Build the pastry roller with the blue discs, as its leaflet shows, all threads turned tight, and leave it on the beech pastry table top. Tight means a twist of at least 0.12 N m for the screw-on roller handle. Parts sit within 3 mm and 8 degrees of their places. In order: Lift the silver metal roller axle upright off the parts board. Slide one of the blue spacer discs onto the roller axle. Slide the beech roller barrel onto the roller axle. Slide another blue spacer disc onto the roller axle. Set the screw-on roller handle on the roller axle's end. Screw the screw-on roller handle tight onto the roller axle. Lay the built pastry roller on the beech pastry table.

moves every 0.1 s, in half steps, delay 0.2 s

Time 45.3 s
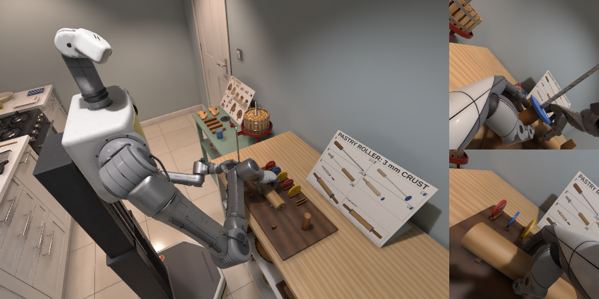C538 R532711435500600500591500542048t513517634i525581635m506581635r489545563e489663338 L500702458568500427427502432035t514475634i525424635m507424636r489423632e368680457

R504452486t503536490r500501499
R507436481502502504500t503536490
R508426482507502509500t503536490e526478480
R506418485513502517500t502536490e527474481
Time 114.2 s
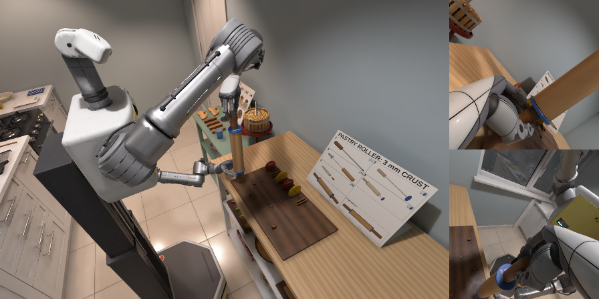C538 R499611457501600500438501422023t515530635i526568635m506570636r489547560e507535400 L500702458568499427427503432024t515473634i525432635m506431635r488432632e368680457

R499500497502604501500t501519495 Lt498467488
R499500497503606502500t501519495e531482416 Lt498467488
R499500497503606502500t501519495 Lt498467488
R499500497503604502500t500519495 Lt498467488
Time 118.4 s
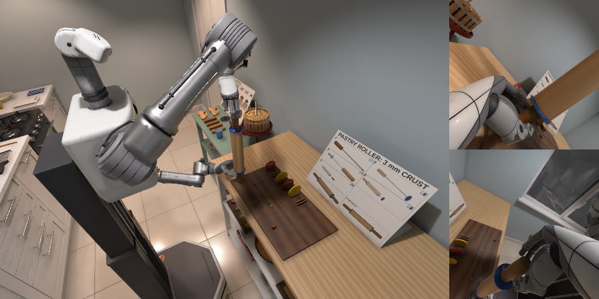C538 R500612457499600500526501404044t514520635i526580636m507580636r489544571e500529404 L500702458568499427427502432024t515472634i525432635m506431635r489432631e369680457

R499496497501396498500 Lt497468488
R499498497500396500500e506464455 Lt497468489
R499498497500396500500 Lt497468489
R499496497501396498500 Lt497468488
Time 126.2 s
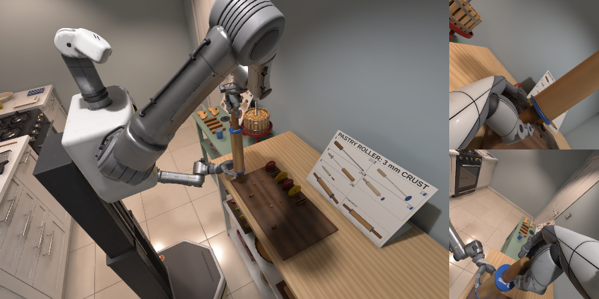C538 R500612457500600500462500593035t514524634i526575636m507576636r489545562e509516361 L500702458568500427427502432024t515473634i526433635m507432634r489432632e369680457

R500500500500400500500r500499506 Lt499467488
R500498500500398500500 Lt499467488
R498498499499396502500r500499503 Lt499467488
R496498500497396501500e497542591 Lt499467488
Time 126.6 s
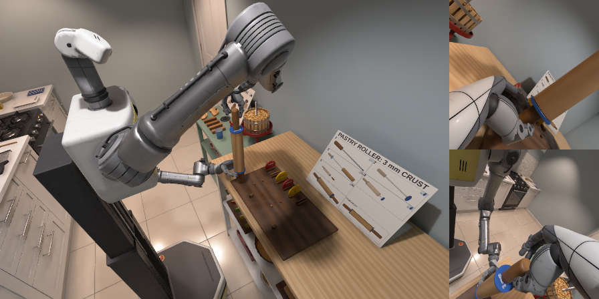C538 R500612457501600501412500548043t514521634i526580636m507580635r489544570e516527370 L500702458568500427427502432024t515473634i526433635m507432634r489432632e368680457

R496498500497396501500 Lt499467488
R496498500498396499500 Lt499467488
R498500499498398499500e470522587 Lt499467488i496518493
R499500497498398499500 Lt499467488
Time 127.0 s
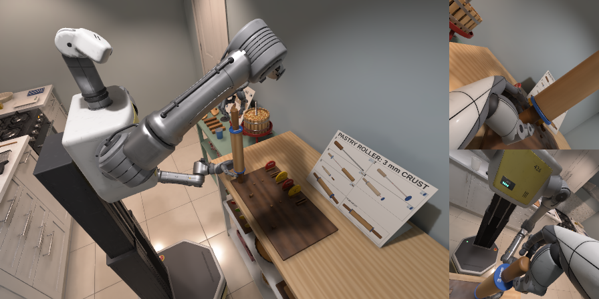C538 R500612457500600501404500473044t514521634i526581636m507580635r489543571e514534387 L500702458568499427427502432024t515473634i526433635m507432634r489432632e368680457

R498498496497396498500 Lt499467488
R497498498498396496500t500502500i500499500m499499500 Lt499467488
R498498499498396496500t501507499i499496499m499497499r500500499e457488549 Lt499467488
R499498497498412499500t500502500i500499500m500499500r500501500 Lt499467488
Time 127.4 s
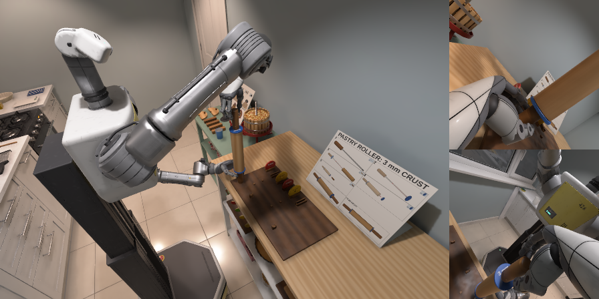C538 R500612457500600501448501415043t514521634i526580636m507580635r489543571e507536400 L500702458568499427427502432025t515473634i524432635m506432634r489432632e368680457

R498496496498452499500i500499500 Lt499467488
Rr500500501 Lt499467488
Lt499467488
Lt499467489
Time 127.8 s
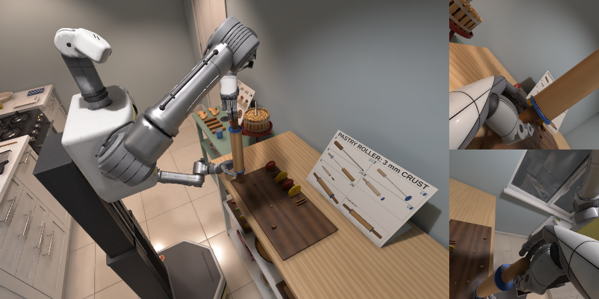C538 R500612457500600500486500401039t514523634i526579635m507579635r489544571e503533404 L500702458568499427427502432024t515473634i524432635m506432634r489432632e369680457

Lt499467488
Lt499467488
Lt499467488
Lt499467488
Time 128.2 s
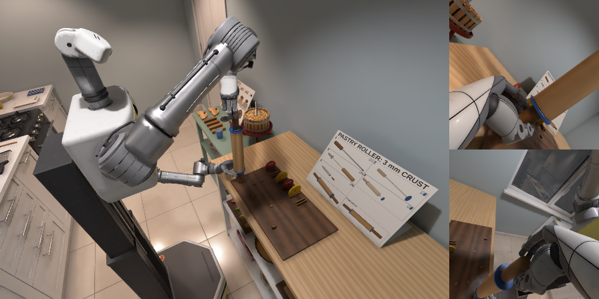C538 R500612457500600500486500401040t514523634i526578635m507579635r489543572e503533404 L500702458568499427427502432025t515473634i524432635m506432634r489432632e369680457

Lt499467488
Lt499467488
Lt499467488
Lt499467488
Lt499467488
R502498497t500502500i500499500m500499500 Lt499467488
R504498498t501505500i500495500m500496500 Lt499467488
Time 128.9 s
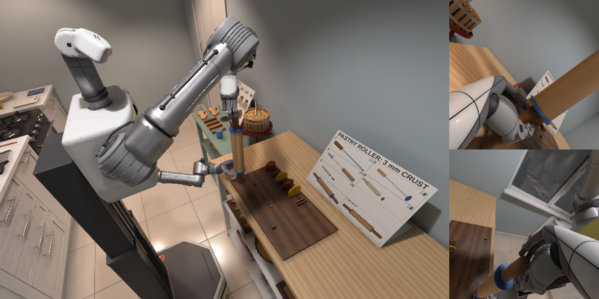C538 R500612457500600500486500401040t514523634i526578635m507579635r489543572e503533404 L500702458568499427427502432025t515473634i524432635m506432634r489432632e369680457

Rt501506500m500495500 Lt499467488
Rt501505500i500495500m500495500 Lt499467488
Rt501505500i500495500m500495500 Lt499467488
Rt501505500i500495500m500495500 Lt498467488
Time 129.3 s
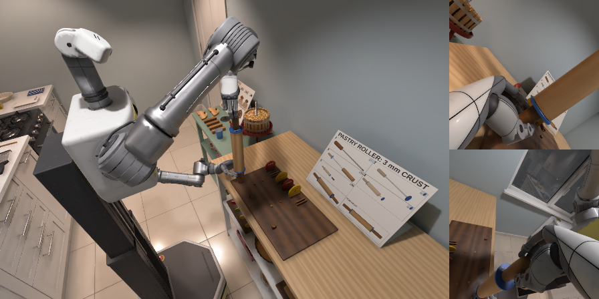C538 R500611457500600500486500401029t515528634i526573635m507574635r489543572e503533404 L500702458568499427427502432025t515473634i524432635m506432634r489432632e369680457

Rt500500499i500497500m500495500 Lt498467488
Rt500504499m500499499 Lt498467488
Rt502518495i499492498m499494497r500500498 Lt498467488
Rt503531490i498487496m499489495r500500497 Lt498467488
R499498497500502500500t504535486i497483494m499485494r500500497 Lt498467488
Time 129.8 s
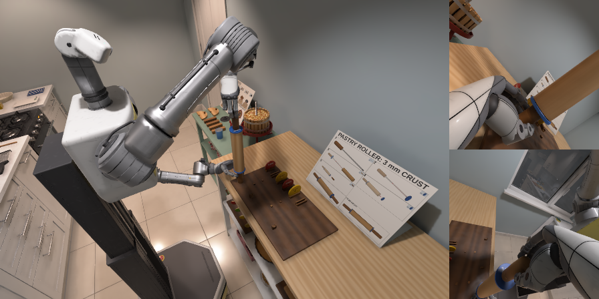C538 R500611457500600500486500401026t515529634i526571636m507571635r489543572e503533404 L500702458568499427427502432025t515473634i524432635m506432634r489432632e369680457

R498498496500532500500t503533487i497482494r500500497 Lt498467488
R498500496500572500500t503533487i497481494m500485494r500500497e521516484 Lt498467488
R499500497500594500500t503533487r500500497 Lt498467488
R502500497502600501500t503533486r500500497 Lt498467488
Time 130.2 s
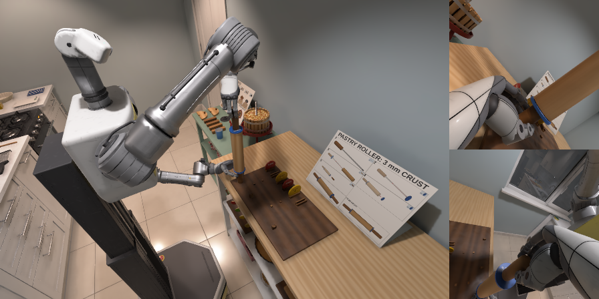C538 R500612457500600500462500408022t516532634i526570636m506570635r489543567e505535403 L500702458568499427427502432025t515473634i524432635m506432634r489432632e369680457

R500500496502602501500t503533486r500501497 Lt498467488
R500500496502602501500t503533486i497482493r500501497e537494433 Lt498467488i499517493
R499500497502602501500t503533487r500501497 Lt498467488
R499500497502602501500t503533487 Lt498467488i498517494
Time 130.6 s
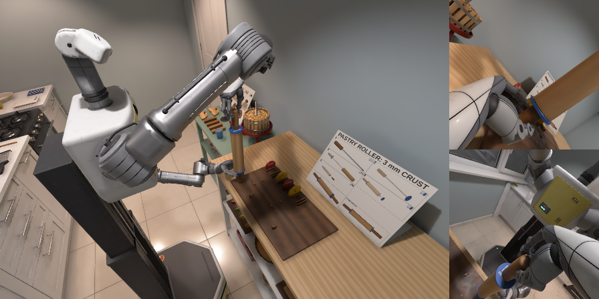C538 R500612457501600499414500449022t516532634i526570636m507570635r489544564e512535392 L500702458568499427427502432025t515473634i524432635m506432634r489432632e368680457

R499500497502602501500t503533487r500501498 Lt498467488
R499500497504600500500t503533487e511468414 Lt498467488
R499498497504590500500t503533487r500502499 Lt498467488
R499498497502578501500t503533487 Lt498467488
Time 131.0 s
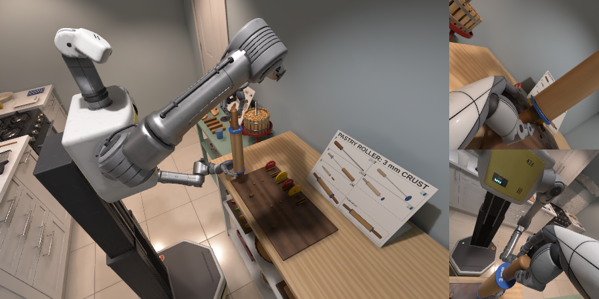C538 R500612457501600499402501521022t516532634i527570635m507570635r489545561e516529375 L500702458568499427427502432025t515473634i525432635m507432634r489432632e368680457

R500500500502566501500t503533487 Lt498467489
R500498500502560501500t503533487 Lt498468489
R499498497503556499500t503533487 Lt498468489
R499498497503550499500t503533487 Lt498468489
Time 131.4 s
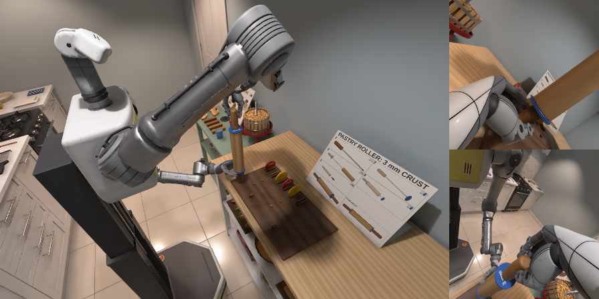C538 R500612457500600499427501568022t516532634i527570635m507570635r489547560e514523365 L500702458568499426426502432024t515472634i525432635m507431635r489432632e368680457

R497498498503534499500t503533487 Lt498468488
Rt503533487i495482494 Lt498468489
Rt504533487 Lt498469489
R500500500500502500500t504533486i495481493m499487494 Lt498469489
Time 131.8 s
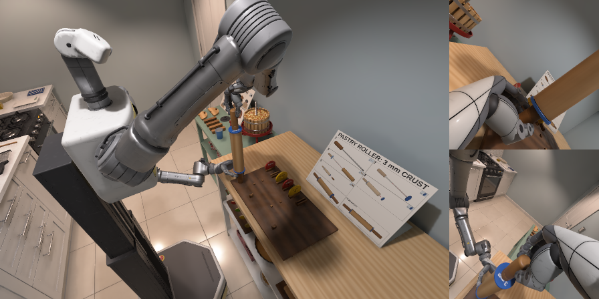C538 R500612457500600500449500586021t516532634i528570635m507569635r489547560e512519361 L500702458567499426426502433024t515472634i525432636m507431635r489431632e369680457

Rt503528489i496483494m499489495 Lt498469489
Rt501512497i499493498m500496499 Lt498469489
Rt500499500i501500500m500501500 Lt498469489
Rm500502500 Lt498469489
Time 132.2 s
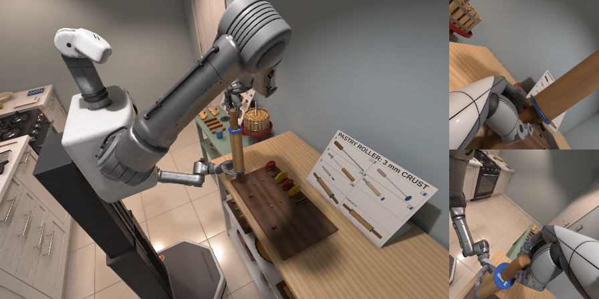C538 R500612457500600500450500586021t516532634i527571636m507568634r489547560e512519361 L500702458567499426426502433024t515472634i525432636m507431635r489431632e368680457

Rt500499500i500501500m500502500 Lt498469489
Rm500502501 Lt498469489
Rt500499500i499502500m500503501 Lt498468489
Rt499495499i499505499m500506500r500499502 Lt498468489
